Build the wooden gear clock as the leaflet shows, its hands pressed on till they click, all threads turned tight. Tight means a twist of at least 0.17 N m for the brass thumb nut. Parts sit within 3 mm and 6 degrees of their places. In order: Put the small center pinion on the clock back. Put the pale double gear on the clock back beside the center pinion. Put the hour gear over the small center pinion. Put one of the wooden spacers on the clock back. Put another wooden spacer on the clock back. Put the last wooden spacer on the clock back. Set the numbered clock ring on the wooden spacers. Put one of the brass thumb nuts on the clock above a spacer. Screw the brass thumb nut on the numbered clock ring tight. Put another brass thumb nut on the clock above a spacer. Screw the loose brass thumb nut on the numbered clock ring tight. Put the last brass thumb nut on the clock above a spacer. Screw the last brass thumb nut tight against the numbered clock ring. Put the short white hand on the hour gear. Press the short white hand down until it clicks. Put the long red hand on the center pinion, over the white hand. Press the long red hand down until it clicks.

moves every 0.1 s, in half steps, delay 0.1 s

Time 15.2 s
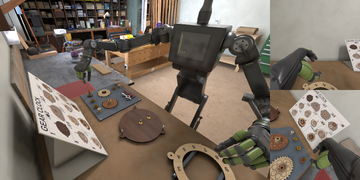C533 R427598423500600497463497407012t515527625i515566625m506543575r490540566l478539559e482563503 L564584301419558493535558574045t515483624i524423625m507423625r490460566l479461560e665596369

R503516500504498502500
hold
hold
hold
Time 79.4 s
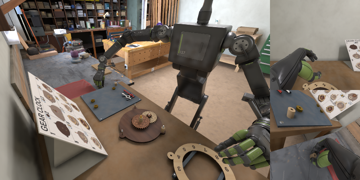C533 R433640476500600500474500403014t515531625i524560625m506561626r490540566l479539560e490549530 L564584301419558493535558574045t515483624i524423625m507423625r490460566l479461560e665596369

Ri500498500
Rt501507498m500497498l500500499
Rt502511497i499498499m500495498r500500497l501500497
Rt501508498i499499499m500497499
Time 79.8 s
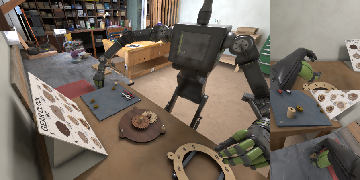C533 R433640476500600500474500403012t515532624i524558626m506560625r490540566l478539559e490549530 L564584301419558493535558574045t515483624i524423625m507423625r490460566l479461560e665596369

Rt501508498i499497499m500496499r500500497l501500497
Rt501509498i499496498m500495498r500500497l500500498
Rr500500497l500500498
Rr500500497l500501498
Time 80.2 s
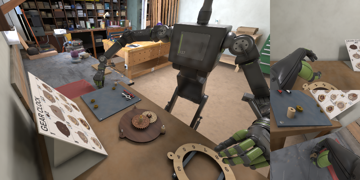C533 R433640476500600500474500403010t515534624i523558625m506560625r490540561l479539555e490549530 L564584301419558493535558574045t515483624i524423625m507423625r490460566l479461560e665596369

Rr500500497l501501498
R503492500t500510497m500494498l500501498
R503474500
R500450500i499496499r500501498l500501498
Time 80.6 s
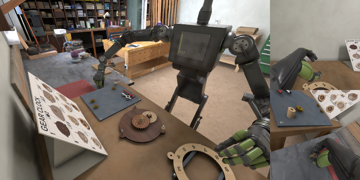C533 R433639476500600500474500403010t515534624i523558625m507560625r490540558l479540553e491548530 L563584301419558493535558574045t515483624i524423625m507423625r490460566l479461560e665596369

R500420500t501510497
R503400500r500501499l500501499
R507392492r499502499
R512396479
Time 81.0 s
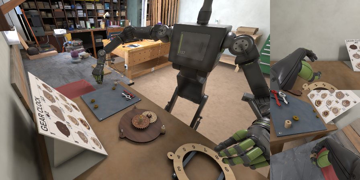C533 R433622476500600500474500404010t515534624i523558625m507560626r490541557l478542551e493537535 L564584301419558493535558574045t515483624i524423625m507423625r490460566l479461560e665596369

R521410455
R532432429
R541460410
R543482401
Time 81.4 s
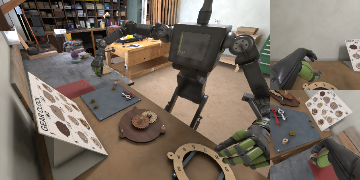C533 R438605464500600500474500404010t515534624i523558625m507560626r490542556l478542551e494535536 L564584301419558493535558574045t515483624i524423625m507423625r490460566l479461560e665596369

R544494398
R544498398
R545498399e472550451
R545498399e472548446
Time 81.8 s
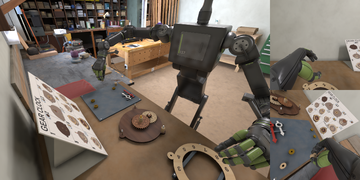C533 R447604442500600500474500403010t515534624i523558625m507560626r490542556l478542551e489545528 L564584301419558493535558574045t515483624i524423625m507423625r490460566l479461560e665596369

R545496399e473546440
R545498399e473546430
R545498399
R543498401
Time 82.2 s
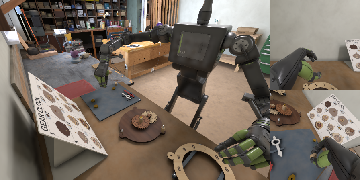C533 R456604420500600500474500404010t515534624i523558625m507560626r490542556l478542551e483555514 L564584301419558493535558574045t515483624i524423625m507423625r490460566l479461560e665596369

R543498401
R545498399
R545498399
R543496401
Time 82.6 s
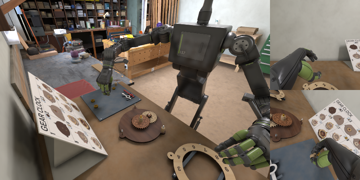C533 R465605398500600500474500404010t515534624i523558625m507560626r490542556l478542551e480563494 L564584300419558493535558574045t515483624i524423625m507423625r490460566l479461560e665596369

R543498401
R544498398500500500500
R542496399
R543498401t501511497m499493497e519500399
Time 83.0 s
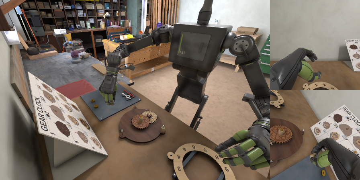C533 R474604376501600500474501404010t515534624i523558625m507560626r490542556l478542551e482566472 L564584300419558493535558574045t515483624i524423625m507423625r490460566l479461560e665596369

R543498401t501512496i500495498m499492496e525494399
R543496401t501513496
R541498407
R536500421m500493497
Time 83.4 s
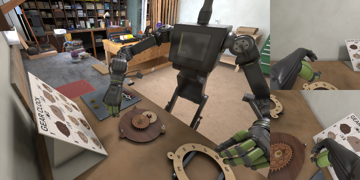C533 R483604354501600501474501404009t515534624i524558625m506559625r490542556l478542551e489565451 L564584300419558493535558574045t515483624i524423625m507423625r490460566l479461560e665596369

R525510449
R511516474
R502514493t500510497i499496499m500494498
Rt500508497i499497499m500495498
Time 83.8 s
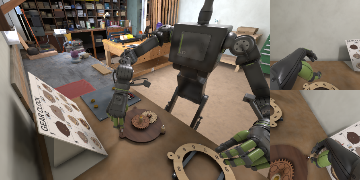C533 R488607344500600501474501404009t515534624i524558625m506559625r490542556l478542551e493565444 L564584300419558493535558574045t515483624i524423625m507423625r490460566l479461560e665596369

R501498504
hold
hold
hold
R498498504
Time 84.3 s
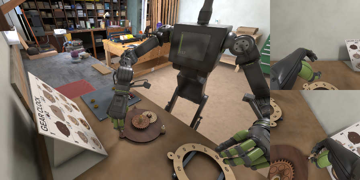C533 R488607344500600500474500404010t515534624i524558625m506559625r490542556l478542551e494565443 L564584300419558493535558574045t515483624i524423625m507423625r490460566l479461560e665596369

R498498507
hold
hold
hold
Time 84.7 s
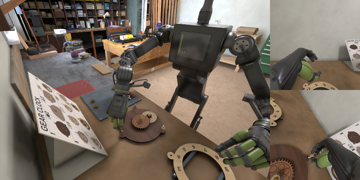C533 R488608344500600500474500404010t515534624i524558625m506559625r490542556l478542551e493565444 L564584300419558493535558574045t515483624i524423625m507423625r490460566l479461560e665596369

R502500503498500504500
R504504505496500505500
R502506506496500505500
R500504507495500504500
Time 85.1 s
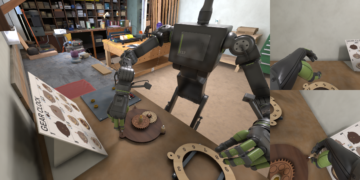C533 R488609344497600498474498404010t515534624i524558625m506559625r490542556l478542551e493567445 L564584300419558493535558574045t515483624i524423625m507423625r490460566l479461560e665596369

R500502507495502504500
hold
R501498502500500503500
R501498502
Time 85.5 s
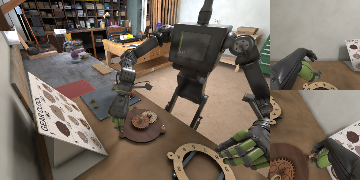C533 R488609345496600496473495404010t515534624i524558625m506559625r490542556l478542551e493568446 L564584300419558493535558574045t515483624i524423625m507423625r490460566l479461560e665596369

hold
hold
hold
R501500502500500497500
R502502499
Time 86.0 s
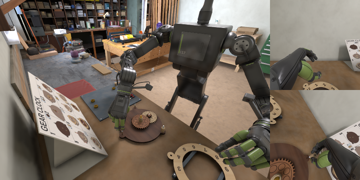C533 R488609345496600497473496404010t515534624i524558625m506559625r490542556l478542551e493568446 L564584300419558493535558574045t515483624i524423625m507423625r490460566l479461560e665596369

R502502499
R501502502
R500502503
R500502503
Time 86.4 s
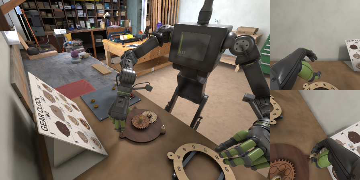C533 R488610344496600497473496404010t515534624i524558625m506559625r490542556l478542551e494568446 L564584300419558493535558574045t515483624i524423625m507423625r490460566l479461560e665596369

R500502503
R501504504
R501506504
R500508503
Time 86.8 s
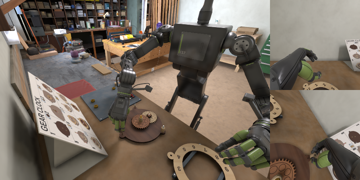C533 R488612344496600497473496404010t515534624i524558625m506559625r490542556l478542551e494568446 L564584300419558493535558574045t515483624i524423625m507423625r490460566l479461560e665596369

R501510502
R501510502
R500508503t502508498i499496499
R501508504
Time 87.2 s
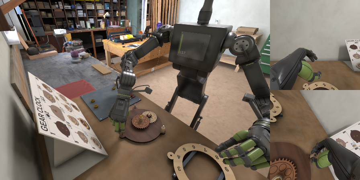C533 R488614344496600497473496404010t515534624i524558625m506559625r490542556l478542551e494569446 L564584300419558493535558574045t515483624i524423625m507423625r490460566l479461560e665596369

R502508503
R501510502
R501510502t501510498m500494498
R502508503t501509498m500495498
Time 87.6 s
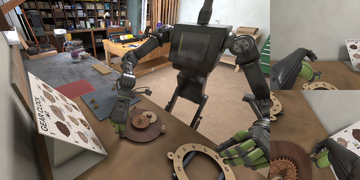C533 R488616344496600497473496404010t515533624i524557625m506559625r490542556l478542551e495571446 L564584300419558493535558574045t515483624i524423625m507423625r490460566l479461560e665596369

R502508503
R501510502
R501510502t501511497i499496499m500494498
R502508503t502512496i499495498m500493497
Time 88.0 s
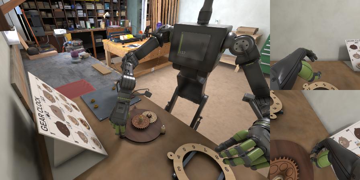C533 R488619344496600497473496404010t515534624i524557625m506559625r490542556l478542551e495571446 L564584300419558493535558574045t515483624i524423625m507423625r490460566l479461560e665596369

R502506503t502513496
R501504502
Rt502510497m499494497
R500498503t502512496m499493497
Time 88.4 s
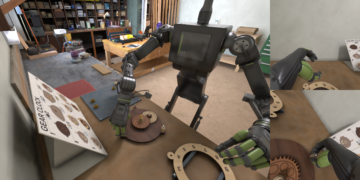C533 R488620344496600497473496404009t515534624i524557624m506559625r490542556l478542551e496572446 L564584300419558493535558574045t515483624i524423625m507423625r490460566l479461560e665596369

Rt502513496
hold
hold
hold
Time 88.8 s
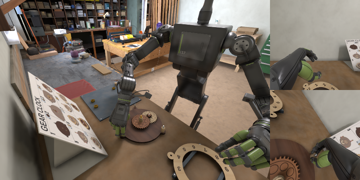C533 R488620344496600497473496404009t515534624i524557625m505559625r490542556l478542551e496572446 L564584300419558493535558574045t515483624i524423625m507423625r490460566l479461560e665596369

hold
Rt501512496
Rt500506499i499498500m500497499
Rt500499500i500501500m500501500
Rt500498500i500502500m500502500
Rt500496500i500504500m500504500
Rt500493500i500509500m500508500r500499502l500499502
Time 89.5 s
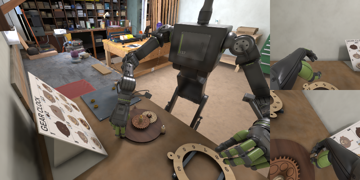C533 R488620344496600497473496404014t515531624i524560625m505562625r490542556l478542551e496572446 L564584300419558493535558574045t515483624i524423625m507423625r490460566l479461560e665596369

Rr500499504l501498503
Rm501504500r501497505l500499503
Rr500499506l501499505
hold
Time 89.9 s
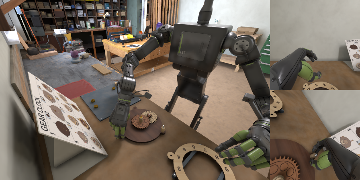C533 R488620344496600497473496404027t515526624i524568625m506568625r490540562l478540555e496572446 L564584300419558493535558574045t515483624i524423625m507423625r490460566l479461560e665596369

Rr500501503l501499504
Rr500500502l500500502
hold
Rr500500501l500500501
R500482503
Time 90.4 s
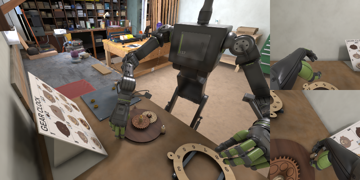C533 R488620344496600497473496404028t515525624i524568625m506568625r490540566l479539559e496572446 L564584300419558493535558574045t515483624i524423625m507423625r490460566l479461560e665596369

R501460504t500499500i500502500m500501500
R498436514
R494422532
R487432560502500499500
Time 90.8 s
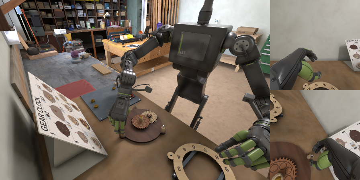C533 R488608347496600497473496404030t515525624i524569625m506569625r490540566l479539560e492568448 L564584300418558493535558574045t515483624i524423625m507423625r490460566l479461560e665596369

R484460589
R480484607
R479496610
R479498610e473494602
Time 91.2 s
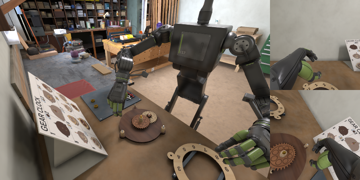C533 R484603364496600497473496404030t515524624i524570625m506569625r490540566l479539560e486568462 L564584300418558493535558574045t515483624i524423625m507423625r490460566l479461560e665596369

R479500610503498498500
R479500610
R479500610502500496500
R479500610
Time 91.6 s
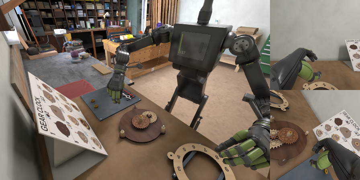C533 R480603387497600498474497404030t515524624i524570625m506569625r490540566l479539560e481566484 L564584300419558493535558574045t515483624i524423625m507423625r490460566l479461560e665596369

R478500608
R478500608
R480498607502500499500
R481498609
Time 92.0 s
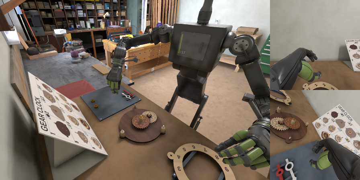C533 R475603411498600498473498404030t515524624i524570625m506569625r490540566l479539560e483559508 L564584301419558493535558574045t515483624i524423625m507423625r490460566l479461560e665596369

R481498606
R480498607502500496500
R480498607
R480498607
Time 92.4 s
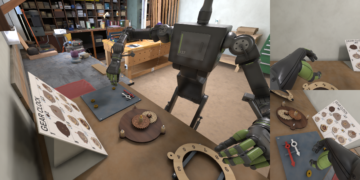C533 R470603436500600499473499404030t515524624i524570625m506569625r490540566l479539560e491539533 L564584301419558493535558574045t515483624i524423625m507423625r490460566l479461560e665596369

R481500606
R483518592502500499500e538440534
R488544571
R493552545
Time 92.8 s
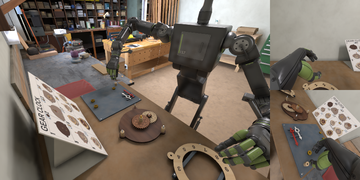C533 R467607456500600500473500404030t515524624i524570625m506569625r490540566l479539560e499526541 L564584301419558493535558574045t515483624i524423625m507423625r490460566l479461560e665597369

R497544520
R500526503
R500510500
R503500500
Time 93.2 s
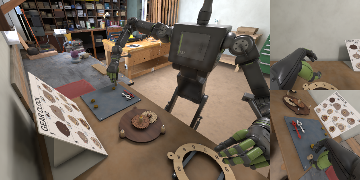C533 R466614458500600500474500404030t514524624i524570625m506569625r490540566l479539560e498527540 L564584301419558493535558574045t515483624i524423625m507423625r490460566l479461560e665596369

hold
hold
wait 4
R503498498
hold
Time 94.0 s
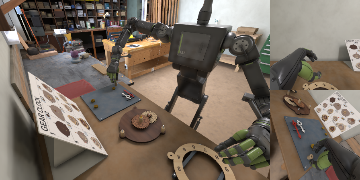C533 R466614458500600500474500404030t514524624i524570625m506569625r490540566l479539560e498527540 L564584301419558493535558574045t515483624i524423625m507423625r490460566l479461560e665596369

hold
R501498502
R501506502
R501514502
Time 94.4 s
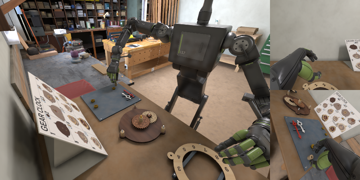C533 R466615458500600500474500404030t514524624i524570625m506569625r490540566l479539560e498527540 L564584301419558493535558574045t515483624i524423625m507423625r490460566l479461560e665596369

R501522502
R501524502
R503520500
R503514500
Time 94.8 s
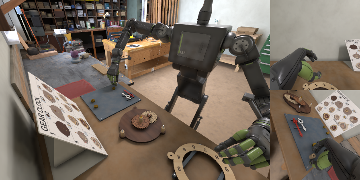C533 R466620458500600500474500404030t514524624i524570625m506569625r490540566l479539560e497530539 L564584301419558493535558574045t515483624i524423625m507423625r490460566l479461560e665596369

hold
hold
hold
Rt500505500i499497500m500495500
hold
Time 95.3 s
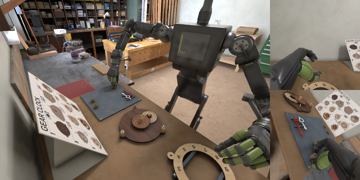C533 R466621458500600500474500404030t515525624i524569625m506569625r490540566l479539560e497530539 L564584301419558493535558574045t515483624i524423625m507423625r490460566l479461560e665596369

R501498502t500505500i500496500m500495500
Rt500504500i500497500m500495500
Rt500504500i500497500m500495500
Rt500504500i500497500m500495500
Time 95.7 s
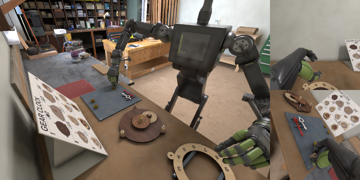C533 R466621458500600500474500404016t515531624i524564625m506561625r490540566l479539560e497530539 L564584301419558493535558574045t515483624i524423625m507423625r490460566l479461560e665596369

Rt500505500i500497501m500495500
Rt500499500i500497501m500499500
Rt500499499i500495500m500500499
Ri500493499
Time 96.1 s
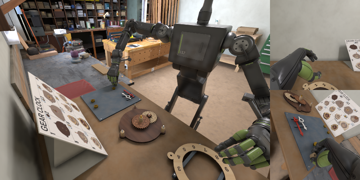C533 R466621458500600500474500404013t515532625i524561626m507560626r490540566l479539560e497530539 L564584301419558493535558574045t515483624i524423625m507423625r490460566l479461560e665596369

Rt500501500i500494500
Rt501505499i500499499m500498499
Rt501511498i499498499m500496499r500500498l500500498
Rt502515496i499496498m499495498r500500497
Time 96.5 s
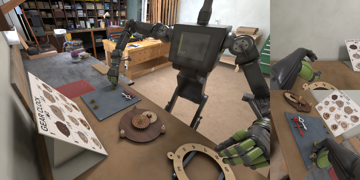C533 R466621458500600500474500404011t515532624i524559626m507559625r490540566l479539559e497530539 L564584301419558493535558574045t515483624i524423625m507423625r490460566l479461560e665596369

Rt501510497r500500497l501500497
Rr500500497
Rr500500497l501501497
Ri498494498r500500497
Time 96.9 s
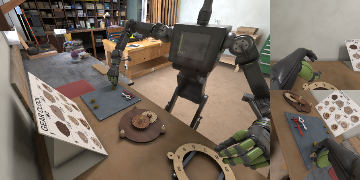C533 R466621458500600500474500404010t515534624i524559626m506558624r490540562l479540556e497530539 L564584301419558493535558574045t515483624i524423625m507423625r490460566l479461560e665596369

hold
R502486499t501508498r500501497l500500498
R503464498
R509440488
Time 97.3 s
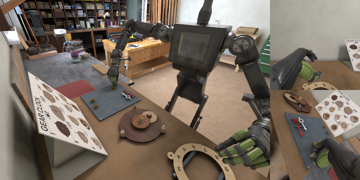C533 R466617458500600500474500404010t515533624i524559626m506558624r490541558l479540553e497529539 L564584301419558493535558574045t515483624i524423625m507423625r490460566l479461560e665596369

R520426470m501497499r500501498l500501498
R534434445
R545458422500498500500
R551482410r499501499l500501499
